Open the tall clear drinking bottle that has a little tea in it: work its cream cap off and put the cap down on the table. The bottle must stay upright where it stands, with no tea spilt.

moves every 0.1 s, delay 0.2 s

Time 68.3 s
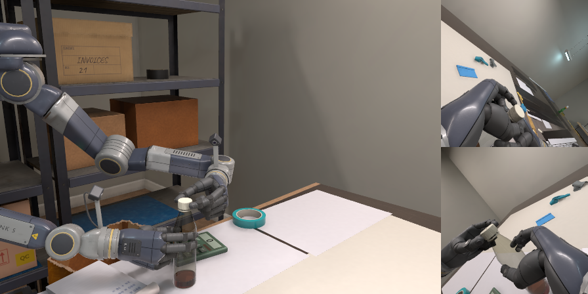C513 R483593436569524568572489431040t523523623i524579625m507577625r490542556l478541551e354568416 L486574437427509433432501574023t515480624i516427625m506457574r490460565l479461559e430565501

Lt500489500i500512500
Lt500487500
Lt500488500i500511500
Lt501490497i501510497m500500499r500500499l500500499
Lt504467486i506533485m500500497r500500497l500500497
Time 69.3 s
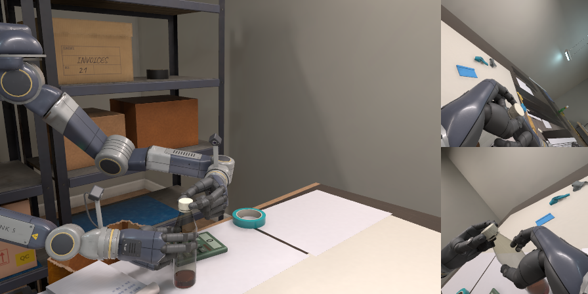C513 R483593436569524568571490431040t524524623i524580625m507578625r490542556l478541551e354568416 L486574437427509433433501574009t516467622i515430624m506457571r490460563l479461556e430565501

L500500500500496500500t507456470i514562458m500500497r500500497l500500498
L499501501500492500500m500500497l500500498
L499501501500488500500m500500497r500499498l500499498
L499501501500486501500
L500500502500485501500t506456470m500499498r500499498l500499499
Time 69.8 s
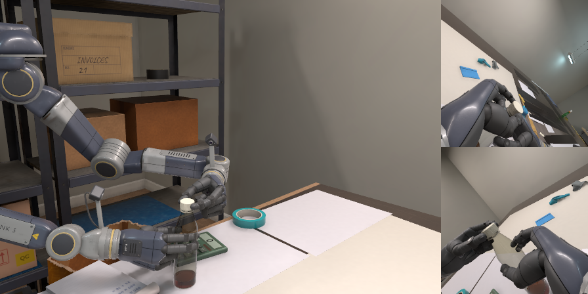C513 R483593435569524568571490431040t524524623i524580625m507578625r490542556l478541551e354568416 L485574437431509428428501569008t516464622i515426624m506456566r490460558l479460553e427568502

L499500502501484500500
L499501502500483500500
L500501501500483500500t507458472m500499499r499498499l500500499
L501500501500488500500t506460473
hold
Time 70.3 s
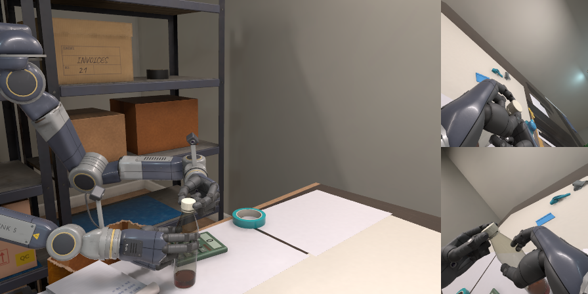C513 R484593436569524569572490431040t524525623i524581626m507579626r490542556l478541551e355568415 L485574437453509412412501547006t516460620i515423624m506455563r490459556l478459551e411578502

hold
L502501501500492500500t506462475i514566457
L500501502500487500500e477510494
R492516501 L499501502500484500500
L499500501500483500500
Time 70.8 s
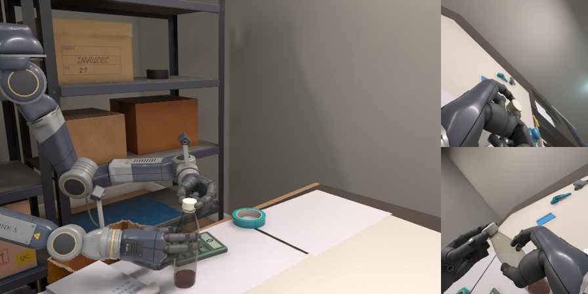C513 R484594436568524569572490432040t524526623i524582626m507580626r490542556l478541551e355567415 L485574437462509408407500538006t516459619i515421624m506455563r490457556l478459551e404581500

L498500500500483500500
L498500501500484500500
L499500500500490500500t505465476i514562460
hold
Lt504466477i513560461
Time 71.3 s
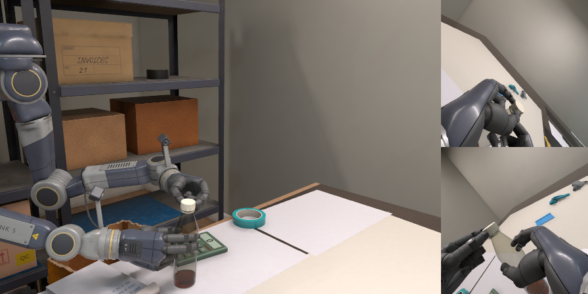C513 R483594435569524568572490431040t525526623i524582626m507579626r490542556l478541551e354568415 L484574438489509401401500512002t516457619i514426622m506455563r490457556l478459551e389587492

Lt506467477i511551472
L500500500t506470480i510548476m500500501
L499500500t505474484i509544480m500501501r500500501l501500501
Lt504475485i508542480m500501502
Lt503478488i507536484r500501502l501500502
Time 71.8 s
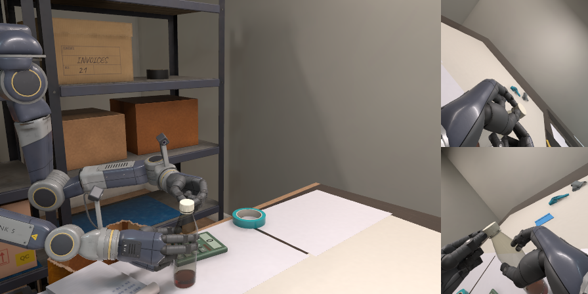C513 R483594435569524568571490431040t525526623i524582626m507579626r490542556l478541551e354568415 L485574439490509401400500510000t516457620i515434623m506455563r490457556l478459551e388587491

Lt503482491i506531487m500500502
Lt502491495i504520490
L498500496t500504501i502507497m500501503r500500502l500501502
Lt498524506i499486503m500502504r500503504l500501503
Lt498535506i498474504m500500507r500502506l501502505
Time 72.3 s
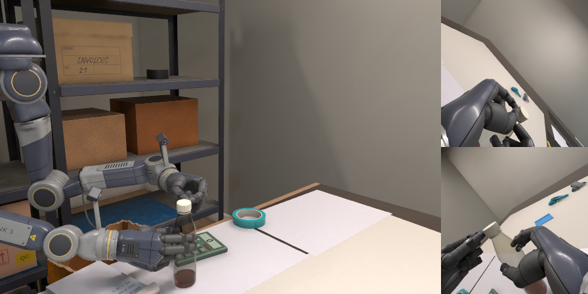C513 R483594435570524568571489430039t525525623i524581625m507578625r490542556l478541551e353569415 L485574439491509401400500509000t517453618i517444622m506456565r490458558l479459553e387587491

Lt498532504i498472503l501501504
Lt499516501i499481500m500499504r500499503l501501503
Li500496500m500500502r500500502l500500502
Li500502500
L500500500500501500500t500503500i501500500m500500501r500500501
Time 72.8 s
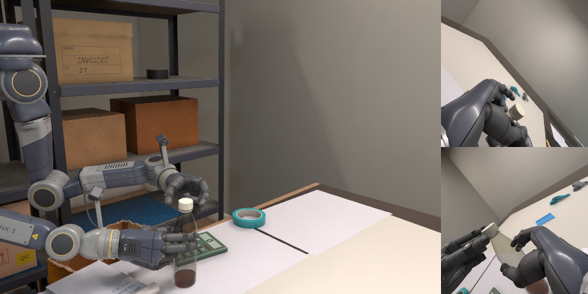C513 R483594436569524568572489431040t525525623i524581625m507578625r490542556l478541551e354569416 L484574438490509401400500510039t515489624i515414626m506456573r490460565l479461559e387587491

L501500499500505500500i500499499
L503501498500509500500
L504501497500512500500
L504500498500515500500
L504499498500516500500
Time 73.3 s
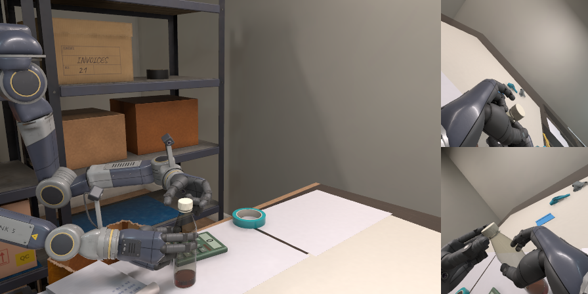C513 R483594436569524568572489431040t525525623i524581625m507578625r490542556l478541551e354569416 L485575438481509402402500519041t515492624i515415625m506456574r490460566l479461560e392586494

L504499498500516500500
L503500498500516500500
L503500498500516500500
L504500497500516500500
L504499497500515500500
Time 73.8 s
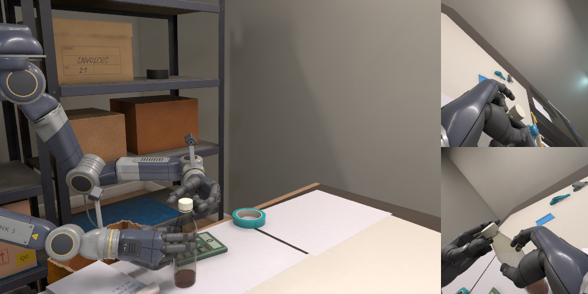C513 R483594436569524568572489431040t525525623i524581625m507578625r490542556l478541551e354569416 L486574437452509412412500548041t515492624i515415625m506456574r490460566l479461560e409579502

L503499498500512500500
L501499499500508499500
L500500499500504499500
hold
hold
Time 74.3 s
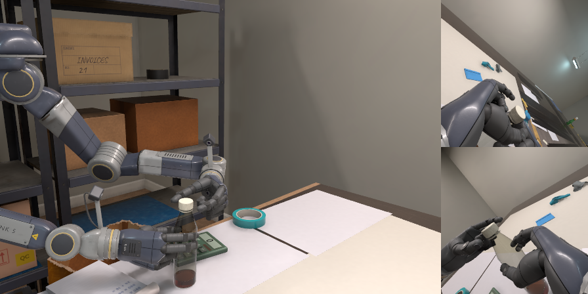C513 R483594436569524568572489431040t525525623i524581625m507578625r490542556l478541551e354569416 L487574436434509425425501566041t515492624i515415625m506456574r490460566l479461560e425570502

R496516501 L504499506501501500500t500501500i500499500
R496515502499500504500 L508499512502503499500t500510500i500490500
R496515503498500504500 L511500515502503498500t500510500i500490500
R495515503498500503500 L511500516502503498500
R495515502498500503500 L510499515502503498500
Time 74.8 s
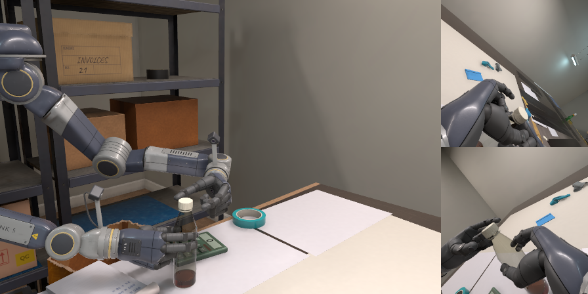C513 R483594436569525568572488431040t525525623i524581625m507579625r490542556l478541551e354569416 L489574440432511427427501568050t514497625i515408625m506456574r490460566l479461560e428567502

R496515502498500504500 L509499513502503499500
R496515502 L505499507
hold
hold
hold
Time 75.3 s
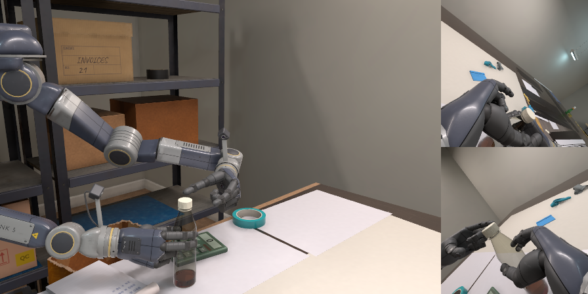C513 R483594437569526567571486431040t525525623i524581625m507578625r490542556l478541551e353569417 L494574446429514431430500571056t515502624i515405625m506456574r490460566l479461560e436559502

Lt500502500i501498500m500500504
Lt500505500i504494501m499495523
Lt501508499i507492500m498475542
Lt501508499i507493499m498451542
Lm500449526
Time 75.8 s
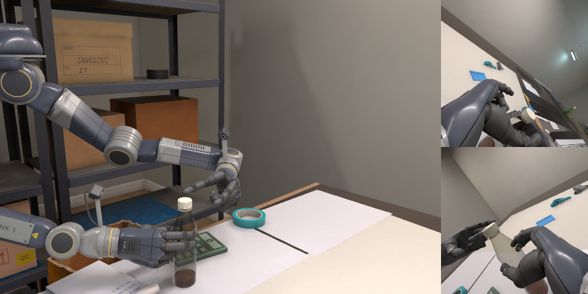C513 R483594437569526567571486431040t525525623i524581625m507578625r490542556l478541551e353569417 L494574446429514431430500571064t514506624i518399625m506455591r490460566l479461560e436559502

Lm503463507
Lm502482500
hold
hold
L497500498t500489501i500507501m500507500e499500504
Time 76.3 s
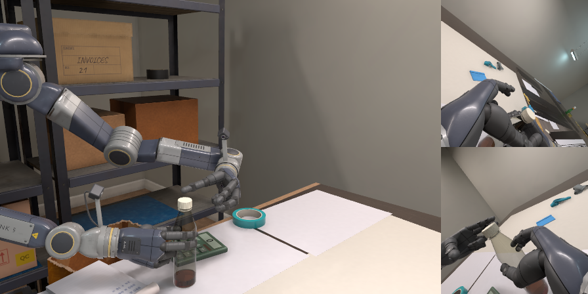C513 R483594437569526567571486431040t525525623i524581625m507578625r490542556l478541551e353569417 L494574446429514431430500571096t515512623i523394624m506395626r490460566l479461560e436559502

L494500495500501500500t500484501i500512501m500512500
L492501492t500486501i501513501m500511500
L490501490500501499500t499488500i501511500m500511500
L490501490500502500500t499493500i500511500m500512500
L490500491t500494500i500510500m500512500
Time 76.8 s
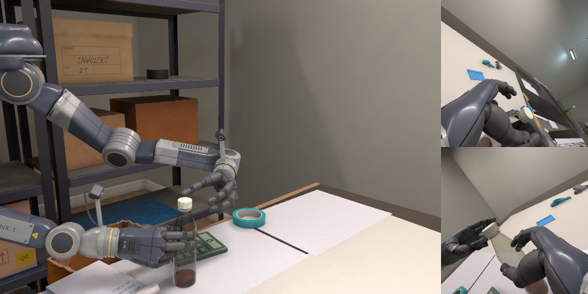C513 R483594437569526567571486431040t525525623i524581625m507579625r490542556l478541551e353569417 L491574443429514431431500572074t516496624i524408626m506406625r490460566l479461560e435560503

L491500492500501500500t500495500i500504500m500505500
L493500493i500503500m500504500
L495500494t500494499i500503499m500504499r500500499
L495500496500501500500t502477496i499513498m500513497r500500498l500500498
L497500498t501493499i500504499m500504499r500500499l500500499
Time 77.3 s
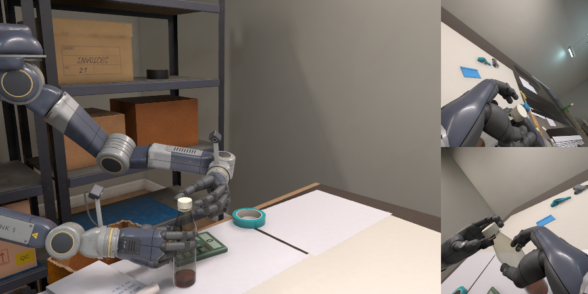C513 R483594437569526567571486431040t525525623i524581625m507579625r490542556l478541551e353569417 L487575439427514433432500573053t515487624i524419626m506419626r490460566l479461560e431564503

Lt500507501i500497501m500496501r500500501l500500501
Lt499514502
Lt499508501
Lt500499500i500501500m501500500
L499500499t501487499i500506499m500505499r500500499l501500499
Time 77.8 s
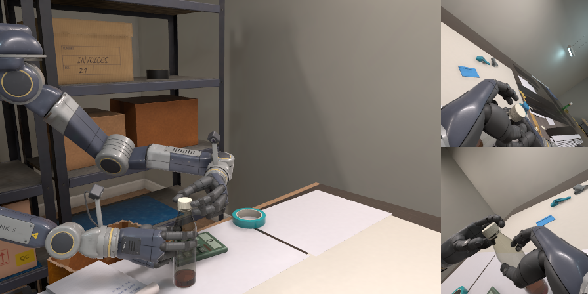C513 R483594437569526567571486431040t525525623i524581625m507578625r490542556l478541551e353569417 L486575438427514433433500574050t515486624i524421626m506421625r490460566l478461560e430565503

L499501498t500495500i500504500m500503500r500499500l501500500
Lt500491500i500510500m500510500r500499500
Lt499498500i500510500m500511500r500500501
Lt500497500i500506500m500507500
Lt500502500i500503500m500505500
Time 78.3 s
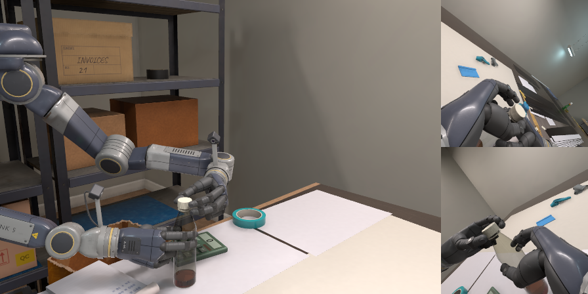C513 R483594437570526567571486431040t525525623i524581625m507579625r490542556l478541551e353569417 L486575437427514433433500574033t515477624i524430626m506428625r490459566l479461560e430565502

Lt502478494i499511497m500509497r500500498l500500498
Lt505456480i497522491m499519491r500500497
Lt508444465i496530486m498526485r500500497l500500497
Lt507448469i496529487m499523487r500500497
Lt506450471i497530487m499522489r500500497l501499497
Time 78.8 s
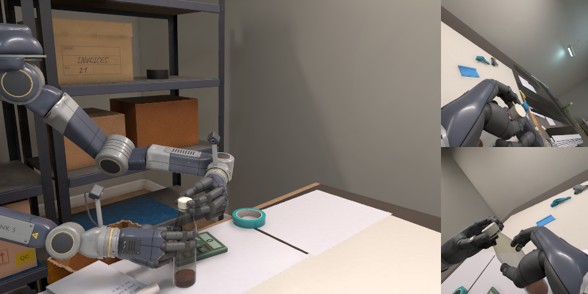C513 R483594437570526567571486431040t525525623i524581625m507579625r490542556l478541551e353569417 L486575437427514434433500574022t516473624i523434625m506437624r490460564l479461558e430565502

Lt505455476i498526490m500520491r500500497
Lt505460481i499523492m503516493r500500497l501499498
Lt508449469i498531486m502523488r500500497l500500498
Lt507446464i496533484m499525486l500500498
Lt508443462i495536483m499528485r500499498l500500498
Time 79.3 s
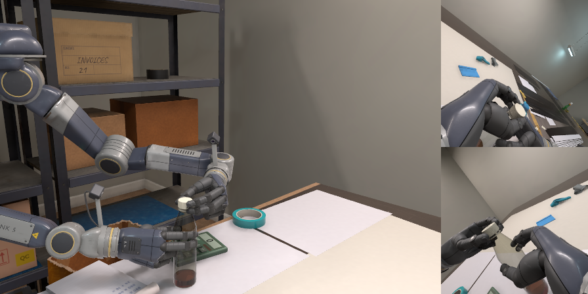C513 R483594437570526567571486431040t525525623i524581625m507579625r490542556l478541551e353569417 L486575437427514433433500574022t516473624i523434625m506437624r490460560l479460554e430565502

Ll500499498
Lt508443461i495536482r499499498
Lt508442460i494534482m498526485r499499499
hold
Lr500498499
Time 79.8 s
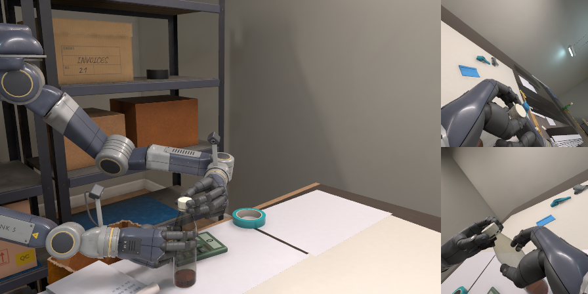C513 R483594437570526567571486431041t525524623i524581625m507579625r490542556l478541551e353569417 L486575437427515433433500574021t516473624i524436626m506439624r490459557l478459551e430565502

hold
L499498500
hold
hold
L498498501499495500500
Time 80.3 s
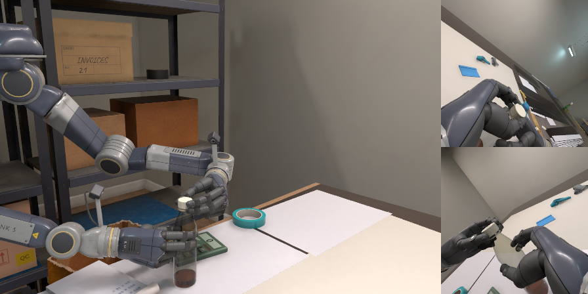C513 R483594437570526567571486431041t525524623i524581625m507579625r490542556l478541551e353569417 L486575437427515433433500574021t516473624i523436626m506439624r490457556l478459551e430565503

L498498501499490500500
L497498501500488499500
L497498501500488499500
L498498501499487500500
L498498501499486500500t508443462i494536482
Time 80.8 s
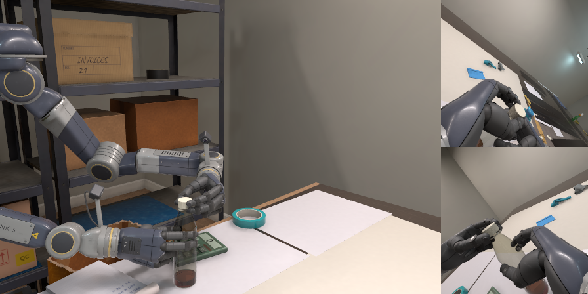C513 R483594437569526567572486432041t525524623i524581625m507579625r490542556l478541551e353569417 L485575437437515424423500564021t515472623i523436626m506438625r490457556l478459551e423571504

L498499501499486499500
L498498501499486499500t509444463i494537481m498529482e474513497
L499498500499490499500
Lt509445464i493538480m498530480
hold
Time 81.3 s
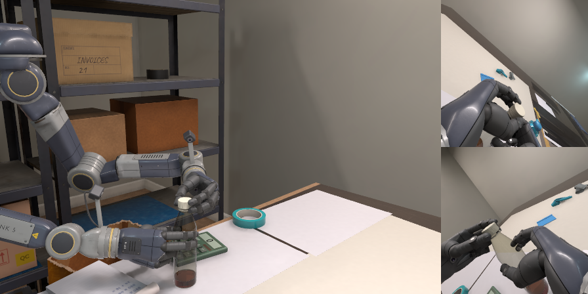C513 R483594437569526568572486432041t524525623i524581625m507579626r490542556l478541551e354569416 L485575438455515412411499545021t514471623i525434627m506436626r490457556l478459551e409578504

hold
L499499499499492499500
L498499500499486499500
L498499500499484499500
L498499501499484499500
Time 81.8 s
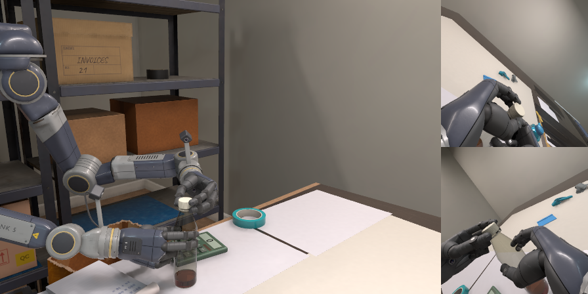C513 R483594437568526568573486433041t524525623i524581625m507579626r490542556l478541551e354568416 L485575438461515409408500540020t514471623i524435626m506437626r490457556l478459551e406580503

L498499502499485499500t510445464m499528483
L499499502500486499500
L499499502500491500500i494530484m499525486
hold
hold
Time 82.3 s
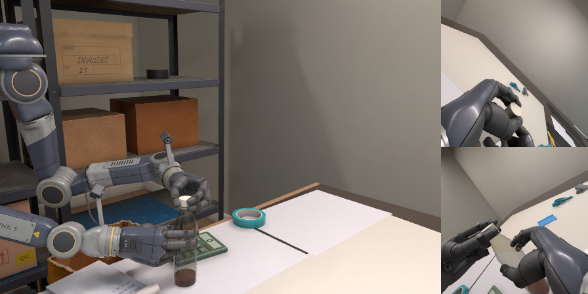C513 R483594438569527568572486432041t524524624i524581625m507579625r490542556l478541551e354568417 L485575437485515402401500515013t514469622i524441624m505441623r490457556l478459551e391586494

hold
L499500500500500500500
hold
hold
Lt508458471i494528484m499519488
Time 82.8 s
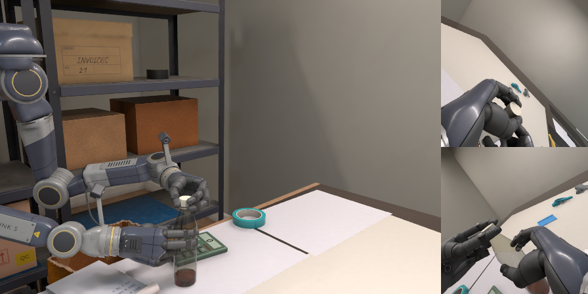C513 R483594438569527568572485432041t524524624i524581626m507579625r490542556l478541551e354568417 L484575436486514402401500514005t515463621i524443624m506444623r490457556l478459551e390586493

hold
hold
hold
Lt506463477i495523488m499516491
Lt502483493i498510496m500507497
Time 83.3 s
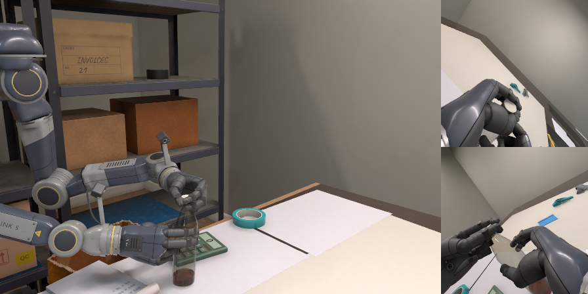C513 R483594439569527567572485432040t524524624i524580626m507578625r490542556l478541551e354568418 L484574436486514402401500514000t515457620i523447622m505449621r490457556l478459551e389586493

Lt500501500i499500500m500500499
Lt500501499i500499500m500499499
Lt500501499i499498499m500498499
L502501504
Lt500501500i500499500m500497500r500500501
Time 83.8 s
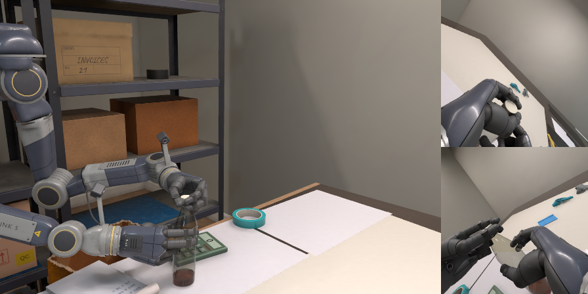C513 R483594439569527567572485432040t524524624i524580626m507578625r490542556l478541551e354568418 L484575436486514402401500514001t515462621i524444623m506447622r490457556l478459551e389586493

Lt500512502i500488502m500486501r500502503l500500503
Lt500516503i500484502m500482501r500503504l500501503
Lt500516503i500484502m500483501r500503504l500502506
Lt500507502i500495501m500489501r500501505
Lt500500501i500501500m500500501r500500504l500500503
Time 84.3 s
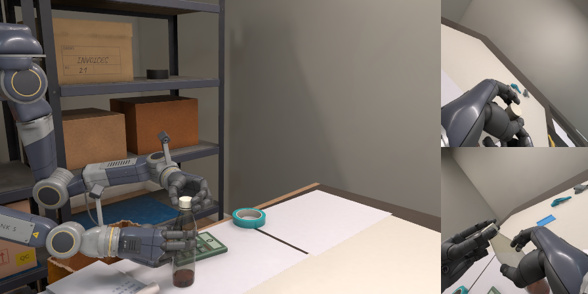C513 R483594437569526567572486432040t525524624i524580625m507578625r490542556l478541551e353568417 L485574437487514402401500513031t515476623i524429625m506429624r490459560l478460554e390586493

Lt500501500i500499500m501501501r500499503l501500502
L500501501500502500500t500505500i500495500m501498500r500500502
L501500503500504499500m500496500r500500502
L502500503500508499500l500500501
L503500502500513500500
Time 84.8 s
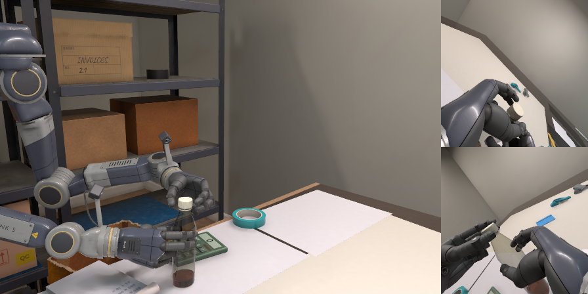C513 R482594437569526567571486431040t525524624i524580625m507578625r490542556l478541551e353569417 L485575437485514402401500515045t515483625i524423625m507423625r490460565l479461559e390586494

L503500500500516500500
L503500499500518500500
L503500499500518500500
L503500499500518500500
L502500498500516500500
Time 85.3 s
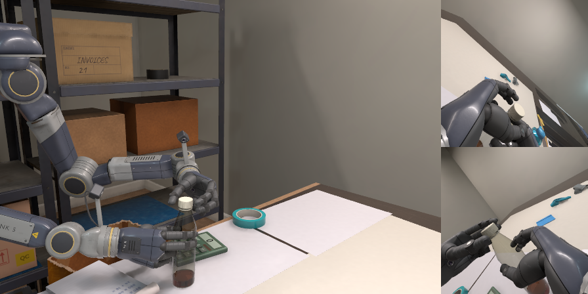C513 R483594437569526567571486431040t525524624i524580625m507578625r490542556l478541551e353569417 L485575438459514410409501542048t515485625i524422625m506421625r490460566l479461560e404581502

L502499498500513500500
L501499499500507500500
hold
hold
hold
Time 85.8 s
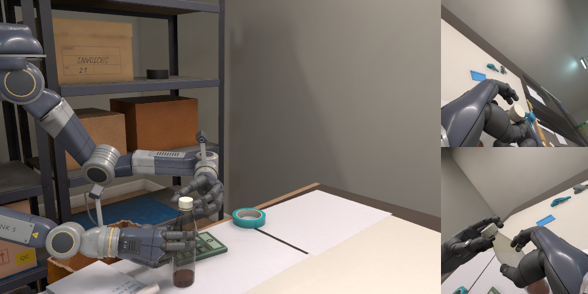C513 R483594437569526567571486431040t525524624i524580625m507578625r490542556l478541551e353569417 L486575438440514421421501561048t515485625i524422625m506421625r490460566l479461560e420573504

hold
L500501500
L500502500500501500500
hold
hold
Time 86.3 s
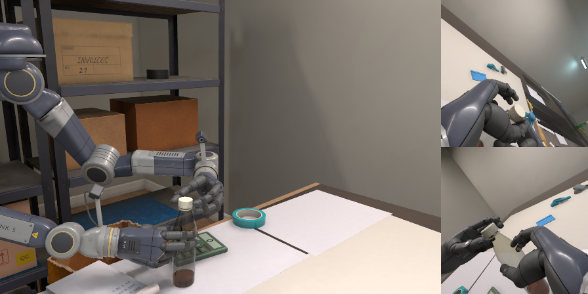C513 R483594437569526567571486431040t525524624i524580625m507578625r490542556l478541551e353569417 L486575438440514421421501561048t515485625i524422625m506421625r490460566l479461560e420573504

L499498501507500495500t500499500i500501500m500501500
L499496501513500491500e500495511
L500494501515499489500e501494513
L500495500513500489500e501495510
L500497500508500493500
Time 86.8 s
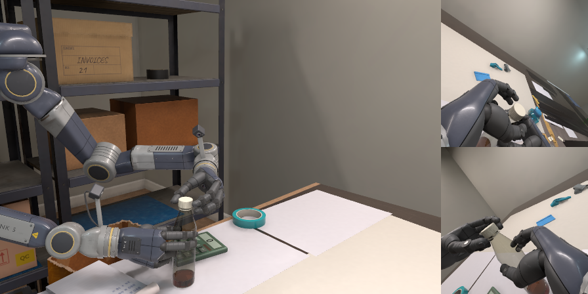C513 R483594437569526567571486431040t525524624i524580625m507578625r490542556l478541551e353569417 L486575438441529424421500561047t515484625i524422625m506422625r490460566l479461560e420572506

hold
hold
Lt500496500i500504500m500504500
Lt500488500i500512500m500512500
Lt500488500i500512500m500512500
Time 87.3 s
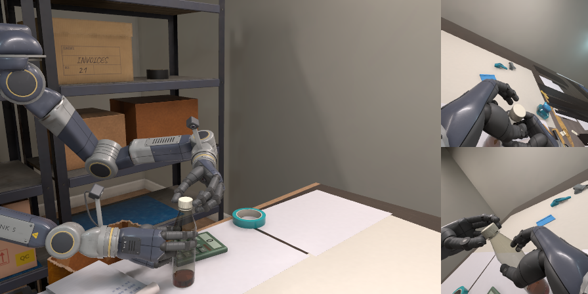C513 R483594437569526567571486431040t525524624i524580625m507578625r490542556l478541551e353569417 L486574438445541428421501561046t515484625i524423625m506422625r490460566l479461560e420570509

Lt500492498i500504499m500503499
Lt502472490i498513496m500511495r500500498l500500498
Lt506454476i497524491m499521490r500500497l501500497
Lt508446465i496531487m499527486r500500497
Li496531486m499527486r500500497l501499497
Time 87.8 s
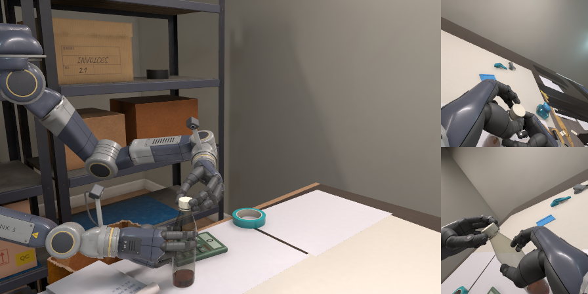C513 R483594437569526567571486431040t525524624i524580625m507578625r490542556l478541551e353569417 L486574438444541428421501561024t515472624i524433625m506433624r490460565l478461559e420570509

Lt509446464i495533485m500527486r500500497
Lr500500497l500500498
Lr500500497l500500498
hold
Lt508446463r500499497l500499498
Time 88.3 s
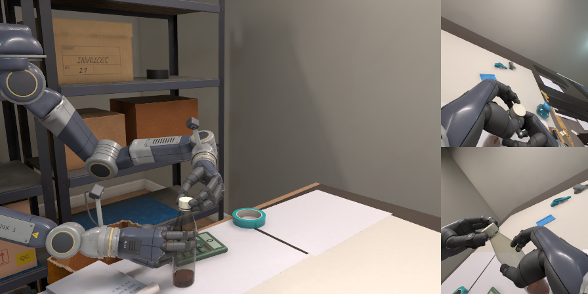C513 R483594437569526567571486431040t525524624i524580625m507578625r490542556l478541551e353569417 L486574439444541428421500561022t516471624i523433625m506435624r490460560l479460555e420570509

hold
hold
L499498499500500500500r499499499l500499499
hold
hold
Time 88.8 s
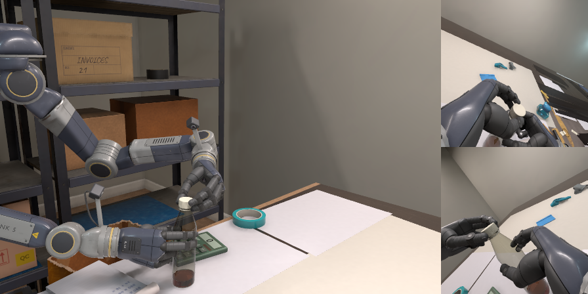C513 R483594437569526567571486431040t525524624i524580625m507578625r490542556l478541551e353569417 L486574438444541428421500561022t516471624i524433625m506435624r490459557l478459552e420570509

L499498500r500498499l500500499
hold
hold
L498499499500495501500
L497499499501490503500
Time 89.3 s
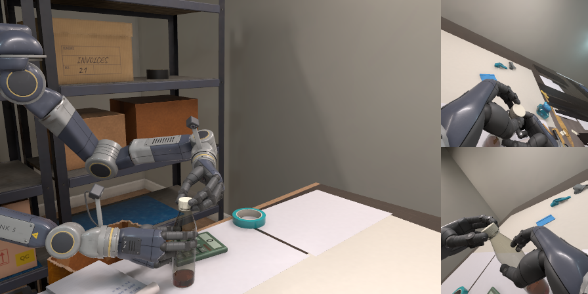C513 R483594437569526567571486431040t525524624i524580625m507578625r490542556l478541551e353569417 L486574438445542428421500561022t515471624i523434625m506435624r490457556l478458551e420570509

L496498498502488503500
L496499497502488503500
L497499497501487503500
L497500498501487503500m498529484
L498500498501486503500
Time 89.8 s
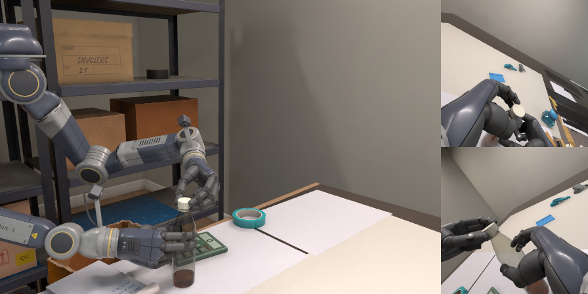C513 R482594436569526567571487431040t525524623i524580625m507578625r490542556l478541551e353569417 L485574438456542420411494546022t512470623i523433625m507433625r490457556l478458551e413575509

L498500497500486503500t514448465i496533484m498531482
hold
L500500497500496500500
hold
L500501498
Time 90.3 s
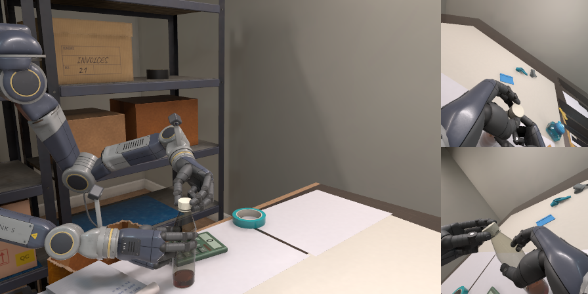C513 R482594436569526568572487432040t525525623i524581625m507578625r490542556l478541551e353569416 L485573437470541414405489528022t509468622i523433626m506431626r490457556l478458551e405579506

L499501498499498499500t518449465i496534483m499533480
L499501498499494499500
L498502497499489499500
L498501497499487499500
L498501497499487499500t516451467i495536482m500531481e479511480
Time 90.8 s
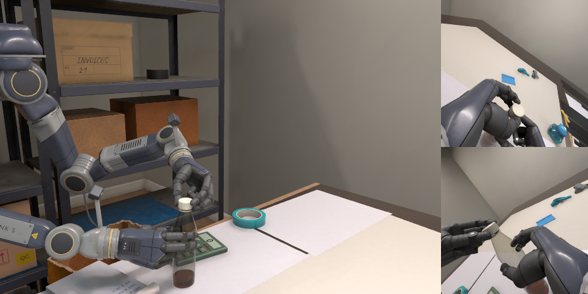C513 R483594436569526568572487432039t525525623i524581625m507579625r490542556l478541551e354569416 L485574437474541413404489524021t510468622i524432626m505432626r490457556l478458551e403580506

L500501498499491499500
hold
hold
hold
L499500498500498499500t512460479i496529488m500524487
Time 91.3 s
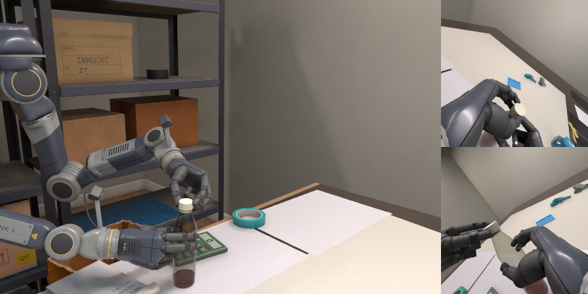C513 R483594436569526568572487432040t525526623i524582626m507580626r490542556l478541551e354569416 L485574437485541410401490511020t512467622i524431626m505433625r490457556l478458551e396584500

L499500499500499498500t504485495i499510497m500509496
L499498500500500497500t499501500i502499500m499499500
L499498501499501497500
L500498501498505496500t499500499i501497500m499497500
L501499500498510496500t500501499i500497500m499497500
